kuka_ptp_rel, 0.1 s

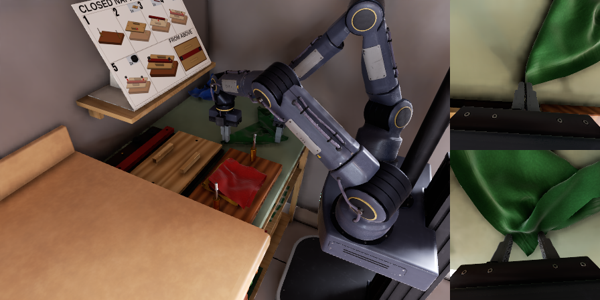R joints -47 40 -49 117 15 37 -15, 396 -160 13, 0 1 -100, 15 -99 -1, 47. L joints -21 65 8 58 -26 71 -53, 564 -33 26, -5 0 -100, -100 0 5, 2. Torso joints 437. Base. Camera 161 797 680, 35 -71 -61, -89 -45 1

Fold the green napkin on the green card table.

R: PTP_REL {A1 0.07, A2 -0.07, A3 -0.03, A4 0.05, A5 -0.02, A6 -0.07, A7 -0.06}
R: GRIP(41.3)
L: GRIP(0.0)
